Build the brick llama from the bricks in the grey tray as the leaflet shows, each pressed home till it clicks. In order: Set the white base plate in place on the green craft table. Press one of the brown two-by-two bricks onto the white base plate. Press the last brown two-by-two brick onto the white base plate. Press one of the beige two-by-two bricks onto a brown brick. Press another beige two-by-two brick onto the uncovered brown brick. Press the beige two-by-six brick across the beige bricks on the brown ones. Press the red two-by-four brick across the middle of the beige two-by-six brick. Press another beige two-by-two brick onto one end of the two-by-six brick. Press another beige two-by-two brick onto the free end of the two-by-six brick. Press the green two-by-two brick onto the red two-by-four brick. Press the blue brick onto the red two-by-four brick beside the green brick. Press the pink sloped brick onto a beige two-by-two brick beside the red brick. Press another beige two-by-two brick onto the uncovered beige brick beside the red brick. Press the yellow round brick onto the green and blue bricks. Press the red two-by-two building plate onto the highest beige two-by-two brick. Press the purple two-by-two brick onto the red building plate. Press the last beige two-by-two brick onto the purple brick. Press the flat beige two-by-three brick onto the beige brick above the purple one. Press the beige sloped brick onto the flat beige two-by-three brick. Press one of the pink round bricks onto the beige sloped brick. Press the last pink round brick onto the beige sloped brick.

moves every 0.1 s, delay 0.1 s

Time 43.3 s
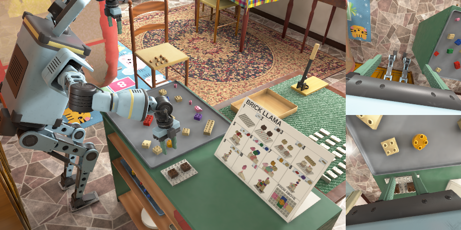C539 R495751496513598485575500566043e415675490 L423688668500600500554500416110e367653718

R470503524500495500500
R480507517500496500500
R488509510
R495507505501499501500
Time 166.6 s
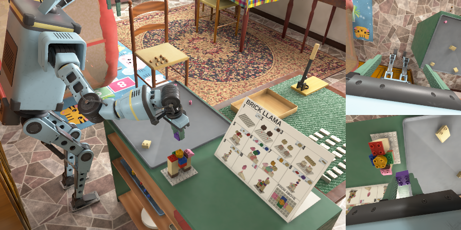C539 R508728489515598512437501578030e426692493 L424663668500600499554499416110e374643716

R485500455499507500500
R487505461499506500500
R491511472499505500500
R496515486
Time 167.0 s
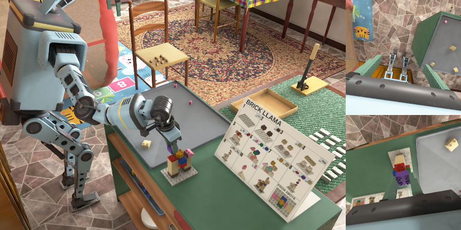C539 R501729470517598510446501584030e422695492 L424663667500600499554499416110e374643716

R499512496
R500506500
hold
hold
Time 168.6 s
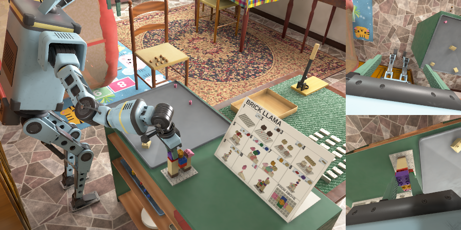C539 R502735470516598510446500584030e423696492 L424663667500600499554499416110e374643716

R500510500
R501516500
R501515500
hold
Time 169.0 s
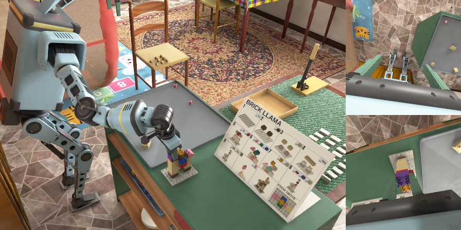C539 R502736470516598510446501584030e423696492 L423663668500600499554499416110e374643716

hold
hold
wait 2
R500507500
R499501500501500501513
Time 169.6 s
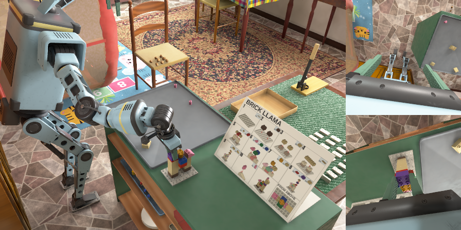C539 R502736470516598510446501584030e423696493 L423663668500600499554499416110e374643716

R500500500
R500499500500500500500
hold
R499498500
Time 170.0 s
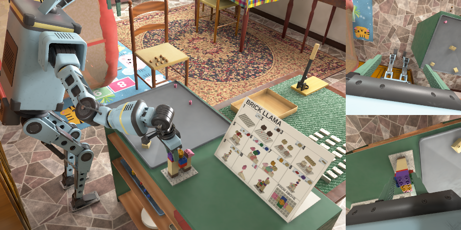C539 R502736470516598510446500584043e423696493 L424663668500600499554499416110e374643716

R500490500e499493497
R499482503500499500500
R491480515500494500500
R482484528500489500500
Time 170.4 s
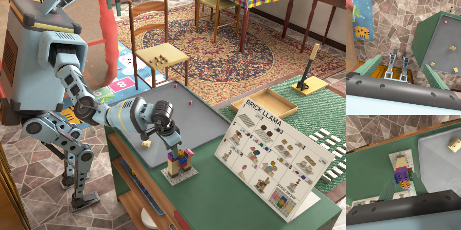C539 R501729473515598511443500582043e422696491 L424663667500600500554499416110e374643716

R475495536500486500500e478521496
R472504541500484500500e472516492
R471509545500483500500e469508489
R472511545500483501500e471499488
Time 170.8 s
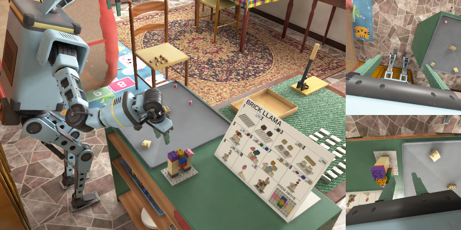C539 R491729488514598513428501569043e414702490 L424663667500600499554499416110e374643716

R472511545501483501500e475497490
R471512545501483501500e479505495
R471512545501484500500e482503496
R472512545501484500500e485499496
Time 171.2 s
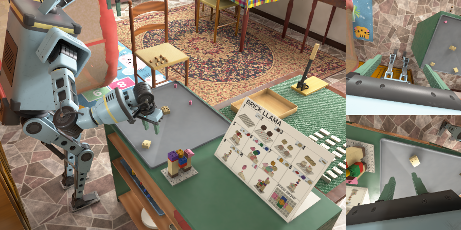C539 R477734510509598516412501547043e400703485 L424663668500600499554499416110e374643716

R472512545501483501500e488500497
R471512545501483501500e492502499
R472512545501483501500
R472512545501484501500
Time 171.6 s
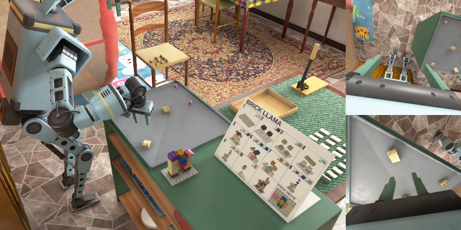C539 R467739527505598518403500526043e397703485 L424663668500600500554499416110e374643716

R472512545501484500500
R472511544500483500500
R472511544500483500500
R472511544501484501500
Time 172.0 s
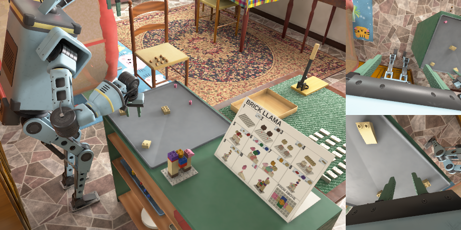C539 R455744547500598519400500501043e398703485 L424663667500600500554499416110e374643716

R472511544501484501500
R473511544501484500500e531489507
R475511540501485500500
R479512535501487500500
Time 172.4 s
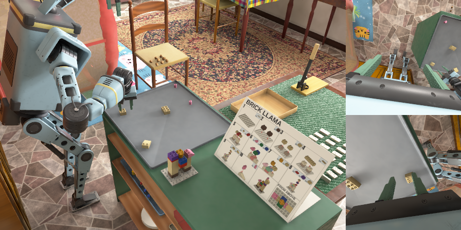C539 R442749566495598519403499477043e409699487 L424663667500600500554499416110e374643716

R485513524501490500500
R492513514500494500500
R497508506
hold
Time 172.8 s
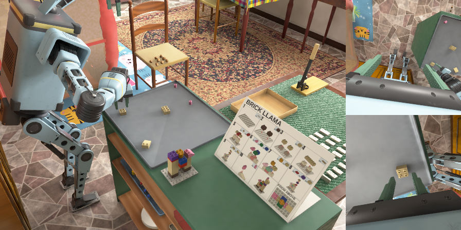C539 R437754575493598517406499465043e425687491 L424663668500600500554499416110e374643716

hold
hold
R500508500
R501515500
